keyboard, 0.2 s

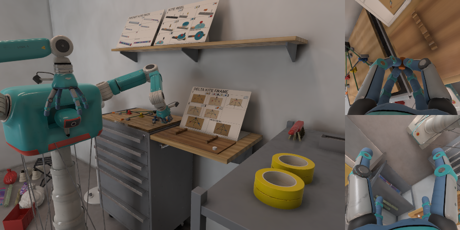R -372 162 757, 0 100 0, 59 0 81, 126, tips 0 -73 123, 72 0 123, 0 72 123, -72 0 123. L -32 339 1268, 24 75 62, 85 15 -51, 11, tips 0 11 123, 12 0 123, 0 -13 123, -11 0 123. Base. Camera 431, 0 24 97, 100 0 0

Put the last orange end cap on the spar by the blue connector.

L> a17 f4 w18 k2 q11 l7 x11
